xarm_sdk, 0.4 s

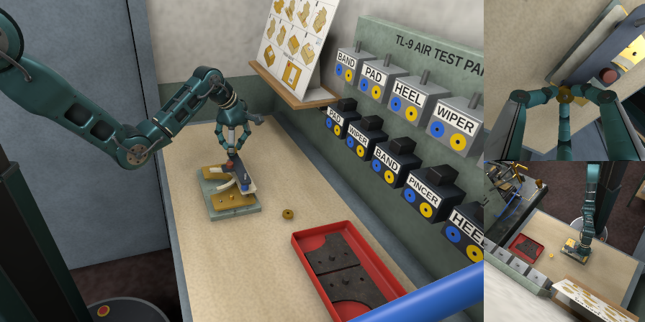R 441 347 125, 0 0 -100, -85 -53 0, 23, tips 0 -20 152, 18 10 152, -17 10 151. Base. Camera 519 -482 655, -5 82 -57, 100 7 1
arm.set_servo_cartesian([441.3, 347.2, 125.0, 180.0, 0.1, -58.0])
arm.set_gripper_position(134)
arm.move_thumb(0.0, -19.5, 151.5)
arm.move_index(18.1, 10.5, 151.7)
arm.move_middle(-16.9, 9.7, 151.4)
base.move(0.0, 0.0, 0.0)

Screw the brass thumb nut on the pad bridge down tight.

arm.set_servo_cartesian([440.8, 346.3, 126.1, 180.1, 0.2, -89.6])
arm.set_gripper_position(202)
arm.move_thumb(0.0, 18.5, 123.8)
arm.move_index(-25.8, -14.3, 107.5)
arm.move_middle(26.6, -15.5, 107.0)
